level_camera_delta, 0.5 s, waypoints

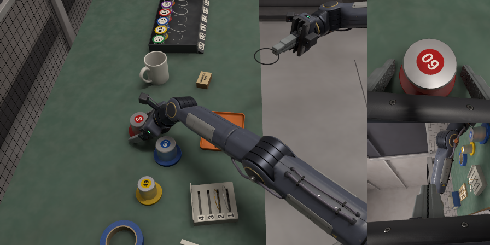R 206 689 801, -80 0 -60, 0 100 0, 1. L -213 920 734, -65 69 30, 42 0 91, 102. Camera 938, -6 78 63, 100 8 0

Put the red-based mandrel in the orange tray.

R500500500500500500499 L501500499500500499446
